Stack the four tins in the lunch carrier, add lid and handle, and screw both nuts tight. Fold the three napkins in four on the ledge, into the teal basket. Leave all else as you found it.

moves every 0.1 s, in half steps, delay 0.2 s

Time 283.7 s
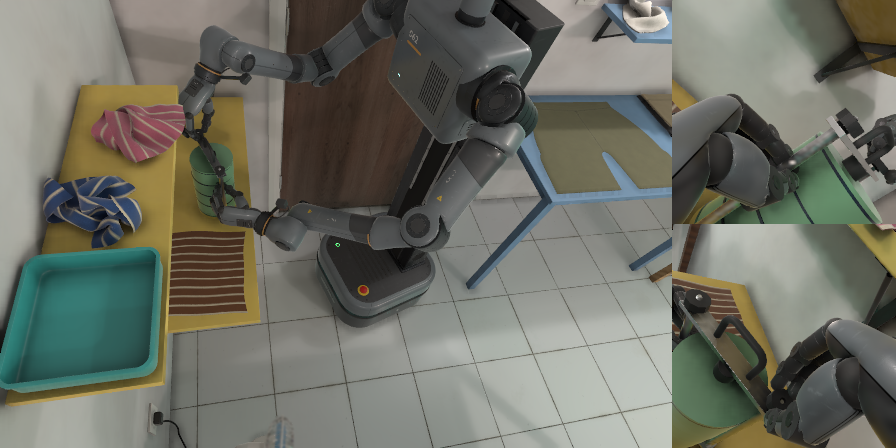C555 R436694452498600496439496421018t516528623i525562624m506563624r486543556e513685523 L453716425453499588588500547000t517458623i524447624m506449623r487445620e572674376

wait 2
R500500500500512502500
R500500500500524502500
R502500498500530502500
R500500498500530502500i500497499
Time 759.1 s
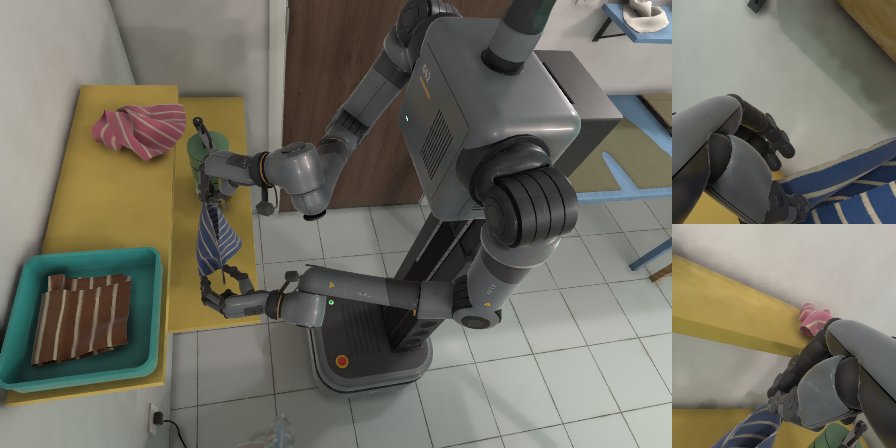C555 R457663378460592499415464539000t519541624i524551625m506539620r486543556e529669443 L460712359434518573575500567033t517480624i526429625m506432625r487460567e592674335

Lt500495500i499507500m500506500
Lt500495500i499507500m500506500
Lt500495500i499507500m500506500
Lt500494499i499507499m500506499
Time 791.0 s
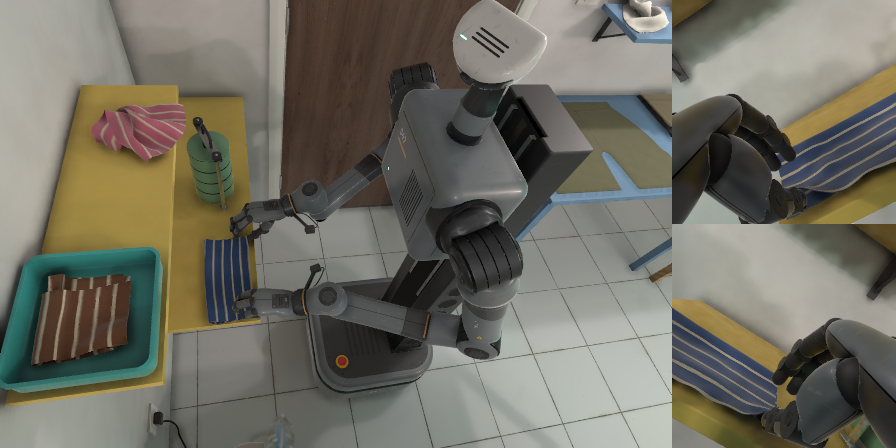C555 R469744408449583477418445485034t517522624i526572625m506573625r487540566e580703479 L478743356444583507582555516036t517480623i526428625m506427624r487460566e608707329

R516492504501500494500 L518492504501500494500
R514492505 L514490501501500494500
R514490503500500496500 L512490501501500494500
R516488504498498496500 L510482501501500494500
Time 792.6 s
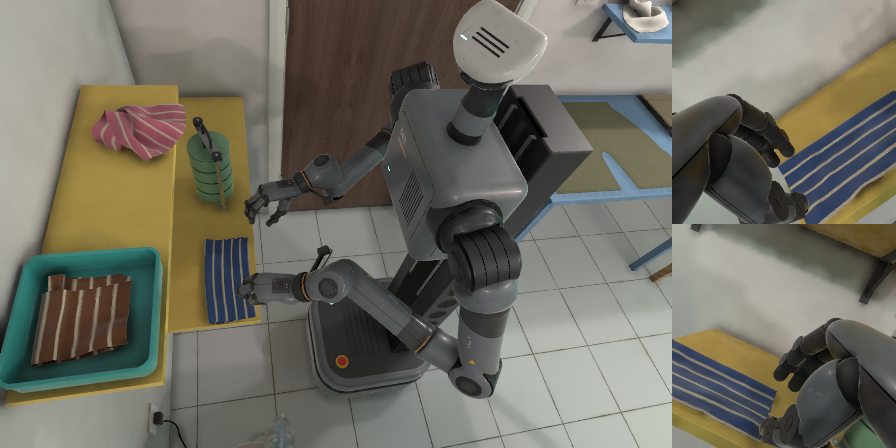C555 R479729412459581458415449484037t516520624i526574625m506574624r487540567e586692493 L483727358468594512595532505036t517479623i526426625m506426624r487460567e598704309

hold
R500500500498498502500t500495500i500505500m500505500 L491502505498512498500t500506500i500495500m500495500
R502504502496496504500t500490500i501510500m500511500 L483504510495524493500t500511500i501489500m500489500
R502506502493496505500t500485500i501515500m500515500 L479504512495528493500t500516500i501485500m500485500
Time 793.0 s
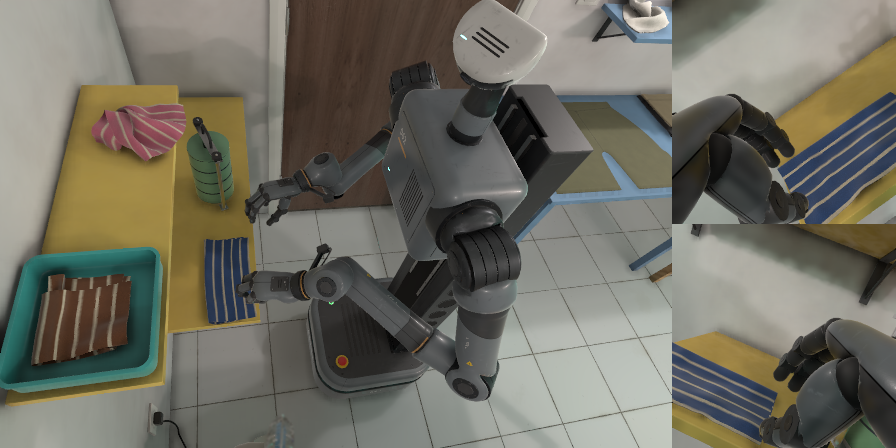C555 R480729412459581458415449484037t516520624i526574625m506574624r487540567e586692492 L483727358469594512595531504037t517480623i526426625m506426624r487460567e597703307

R504506500495496506500t500483500i502517500m500517500 L481504514495528493500t500518500i502483500m500483500
R504504500495496506500t500487500 L482504516495528493500t500515501i502483500m500483500
R504504502493496507500 L480504516495528493500t500518498i501487500m500482500
R504506502493496507500 L480504516495528493500
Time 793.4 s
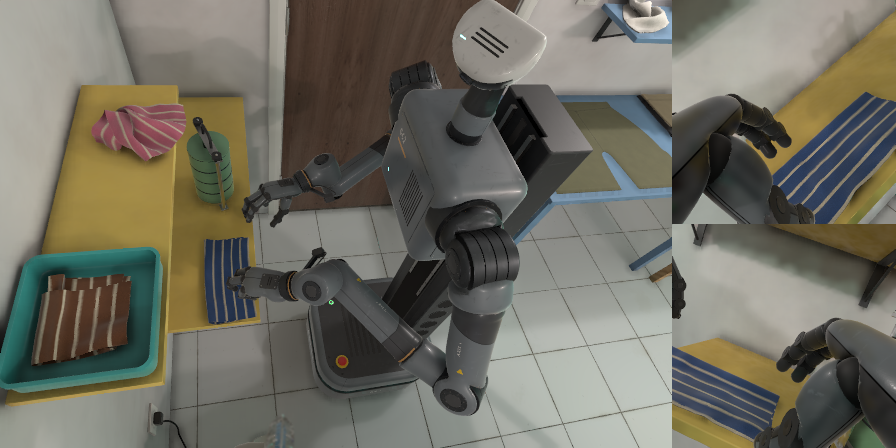C555 R480730412458578454418445483073t516503624i528592625m506592625r487540567e593694485 L479728361476596514595526483074t517498624i528408625m506408625r487460567e585700298

R504506500495496506500 L481504514495528493500i501494499
R504506500495498506500 L481504514495528493500
R502506502493498505500 L480504516495528493500
R504506502493496505500 L480504516495528493500
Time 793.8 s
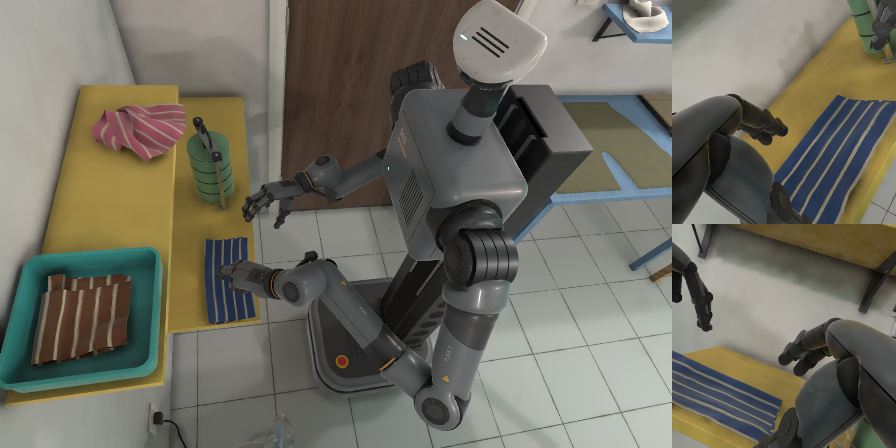C555 R481731412455574449421441483081t516498624i528595625m506595624r487540567e600696475 L475729364484598513590520462096t517512622i529396624m506393625r487460567e573695292

R504504502495496506500 L480506516495528493500
R504504500495496506500e512506463 L482508514494528495500
R502504500493496505500 L484512517494530497500
R502506500493496505500e504504478 L486512517496530500500
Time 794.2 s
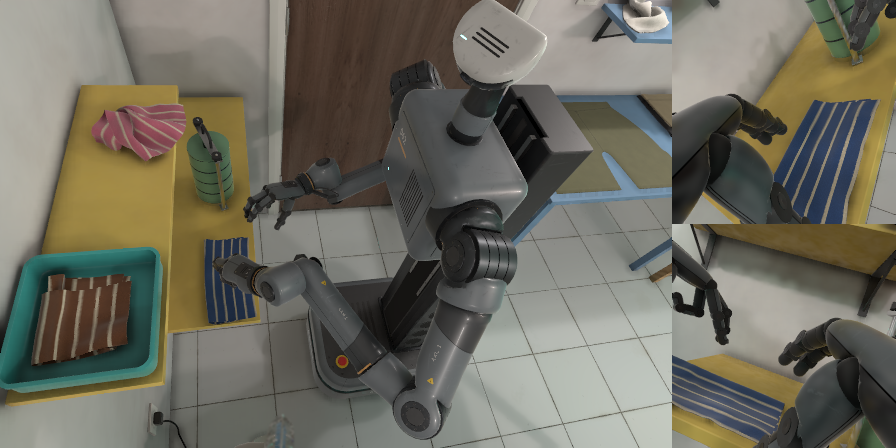C555 R482732412454570446424438484081t516498624i528595625m506595624r487540567e602697469 L471730367491599512583514446096t517513622i529395624m506393625r487460567e564691289

R504506502495496506500 L486514519496530500500
R504504502495496506500e501502494 L486514519494530497500
R504506502493496505500e498502498 L486514519494530497500
R502506500493496507500e496502500 L486514517496530500500
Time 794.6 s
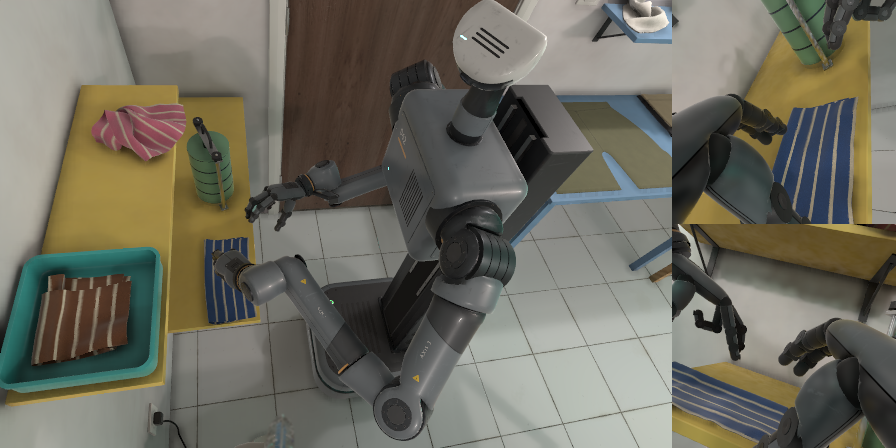C555 R482733412453566442427434484081t516498624i528595625m506595624r487540567e603698464 L468733370494599509569511428096t517513622i529395624m506393625r487460567e553686288

R502504500495496508500 L486514517496532500500
R504506500495498506500 L486514517494532499500
R504506502495498506500e496502504 L486514519494530499500
R504506502495496506500 L486514519494530497500
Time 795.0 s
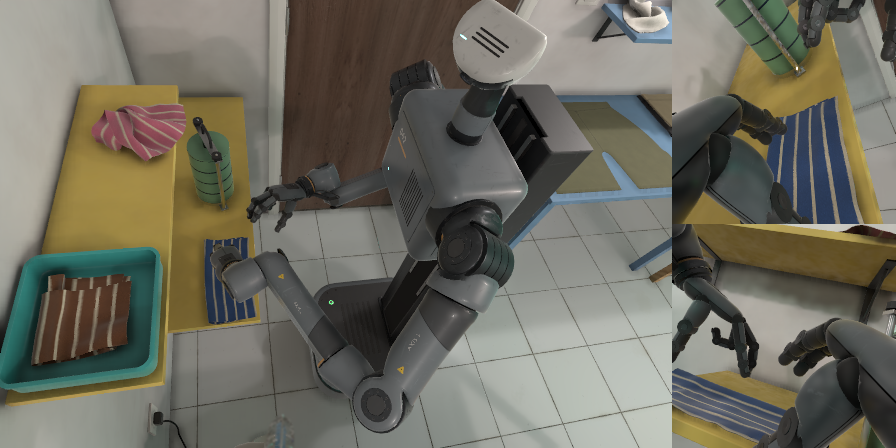C555 R483734413451560437431429485081t516498624i528595625m506595624r487540567e602698462 L465737374498600506547506412096t517513622i529395624m506393625r487460567e541681291

R502504502493496505500 L488516517494528497500
R502504502493496505500e493504505 L491520513498520500500
R504506500495496506500 L495524506500512500500
R504506500495496506500e493502511 L498526502500508500500
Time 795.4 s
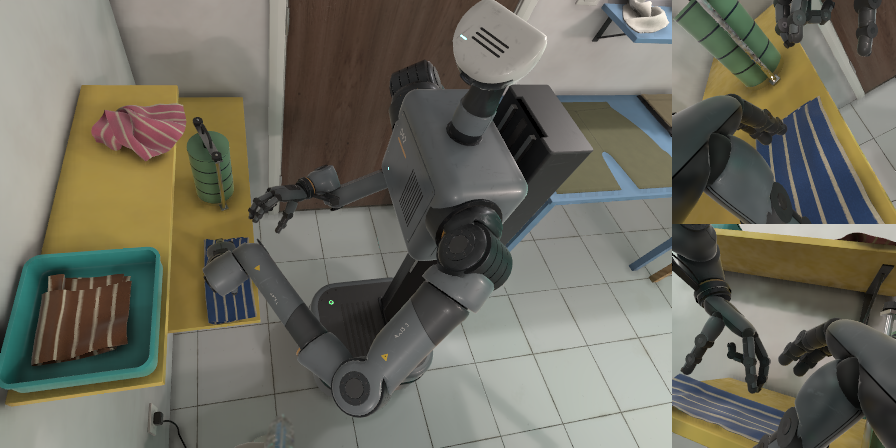C555 R483735413450555433434426487081t516498624i528595625m506595624r487540567e601699464 L462741377500600502528502404096t517513622i529395624m506393625r487460567e533679296

R504504500495496506500 L500528504500508500500
R504506500495496506500e491502511 L498528504500508500500
R502506502495496506500 L498526504500508500500
R500502502496498504500 L498516502
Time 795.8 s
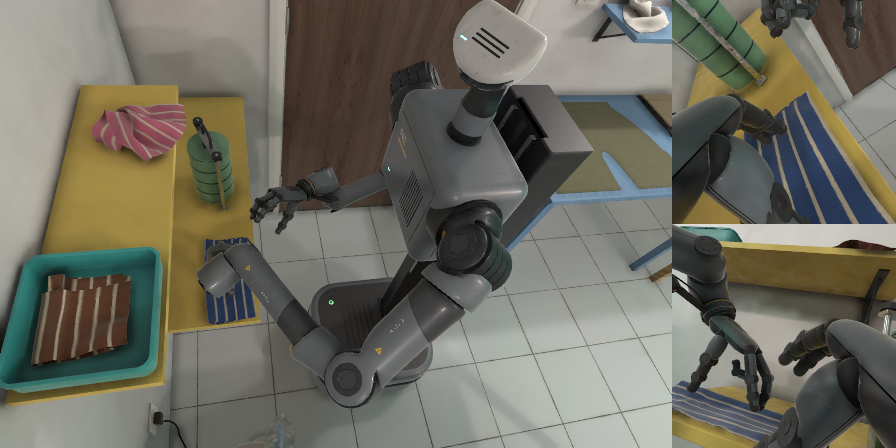C555 R484736413450551430438423488081t516498624i528595625m506595624r487540567e600700465 L462746378500600502521502402096t517513622i529395624m506393625r487460567e532680299

hold
R502500498
hold
R500500500
